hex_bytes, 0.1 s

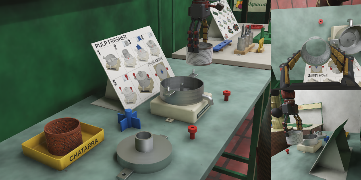R 255 302 1223, 0 100 1, -56 1 -83, 109. Base. Camera 510, -2 37 93, 100 5 0

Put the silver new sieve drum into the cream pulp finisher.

81D93A7538008008003EB800800800
